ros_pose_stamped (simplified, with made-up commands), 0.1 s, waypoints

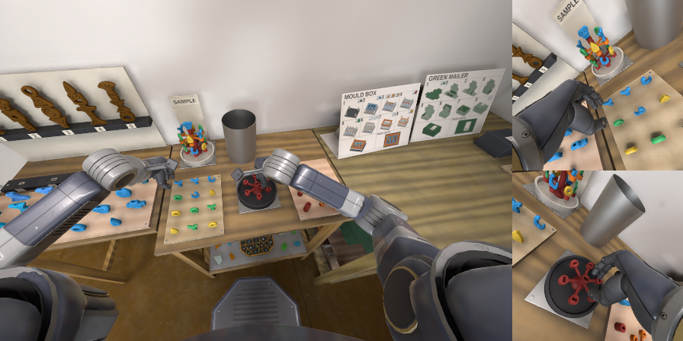R 463 -41 85, 0 0 -100, 99 15 0, 28, tips 15 25 125, 24 68 126, 6 68 125, -10 41 65, -22 40 58. L 456 279 112, 0 -1 -100, -99 -13 1, 25, tips 15 -27 125, 24 -67 126, 6 -67 126, -10 -40 66, -21 -39 59. Base. Head -3 52. Camera 109 -2 594, 62 -3 -79, -5 -100 0
right_pose: {position: {x: 0.4630, y: -0.0412, z: 0.0848}, orientation: {x: 0.652, y: 0.758, z: -0.001, w: 0.000}}
right_gripper: {position: 0.0283}
right_thumb: {thumb_x: 0.0146, thumb_y: 0.0249, thumb_z: 0.1248}
right_index: {index_x: 0.0238, index_y: 0.0685, index_z: 0.1257}
right_middle: {middle_x: 0.0065, middle_y: 0.0678, middle_z: 0.1254}
right_ring: {ring_x: -0.0096, ring_y: 0.0412, ring_z: 0.0649}
right_little: {little_x: -0.0216, little_y: 0.0396, little_z: 0.0583}
left_pose: {position: {x: 0.4557, y: 0.2788, z: 0.1121}, orientation: {x: 0.752, y: -0.660, z: 0.001, w: 0.005}}
left_gripper: {position: 0.0255}
left_thumb: {thumb_x: 0.0151, thumb_y: -0.0265, thumb_z: 0.1246}
left_index: {index_x: 0.0236, index_y: -0.0670, index_z: 0.1257}
left_middle: {middle_x: 0.0061, middle_y: -0.0669, middle_z: 0.1256}
left_ring: {ring_x: -0.0098, ring_y: -0.0399, ring_z: 0.0659}
left_little: {little_x: -0.0209, little_y: -0.0391, little_z: 0.0591}
base: {forward: 0.0000, left: 0.0000, turn_left: 0.000}
head: {pan: -0.052, tilt: 0.901}

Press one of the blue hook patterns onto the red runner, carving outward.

right_pose: {position: {x: 0.4625, y: -0.0670, z: 0.0934}, orientation: {x: 0.652, y: 0.758, z: -0.001, w: 0.000}}
right_gripper: {position: 0.0282}
right_thumb: {thumb_x: 0.0148, thumb_y: 0.0248, thumb_z: 0.1238}
right_index: {index_x: 0.0237, index_y: 0.0680, index_z: 0.1252}
right_middle: {middle_x: 0.0064, middle_y: 0.0677, middle_z: 0.1249}
right_little: {little_x: -0.0215, little_y: 0.0397, little_z: 0.0584}
left_pose: {position: {x: 0.4565, y: 0.2761, z: 0.1139}, orientation: {x: 0.752, y: -0.660, z: 0.001, w: 0.004}}
left_gripper: {position: 0.0256}
left_thumb: {thumb_x: 0.0152, thumb_y: -0.0264, thumb_z: 0.1247}
left_index: {index_x: 0.0237, index_y: -0.0671, index_z: 0.1259}
left_middle: {middle_x: 0.0068, middle_y: -0.0673, middle_z: 0.1254}
left_ring: {ring_x: -0.0099, ring_y: -0.0399, ring_z: 0.0656}
left_little: {little_x: -0.0213, little_y: -0.0390, little_z: 0.0599}
base: {forward: 0.0000, left: -0.0003, turn_left: 0.000}
